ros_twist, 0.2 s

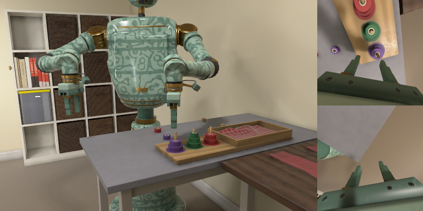R 457 -258 926, 0 -1 -100, 97 -25 0, 50. L 552 160 897, 0 -1 -100, 100 -4 0, 57. Base. Camera 1509 147 1155, -98 -4 -20, -4 100 -2

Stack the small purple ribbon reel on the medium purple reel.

right_twist: {linear: {x: 0.000, y: 0.000, z: 0.000}, angular: {x: 0.00, y: 0.00, z: 0.00}}
right_gripper: {position: 0.050}
left_twist: {linear: {x: -0.161, y: -0.033, z: 0.016}, angular: {x: 0.01, y: -0.01, z: 0.05}}
left_gripper: {position: 0.053}
cmd_vel: {linear: {x: 0.000, y: 0.000}, angular: {z: 0.00}}
